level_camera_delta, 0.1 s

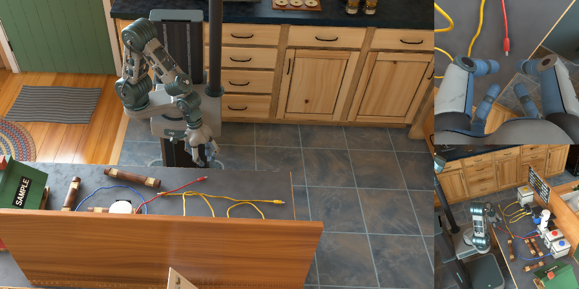R -33 1298 1147, 21 96 -17, 35 9 93, 42, tips 0 -30 158, 31 0 157, 0 31 157, -30 0 158. Base. Camera 1401, 1 73 68, 100 -1 0

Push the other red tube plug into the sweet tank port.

R499502498501500501498t500501499i498500499m500498499r502500499
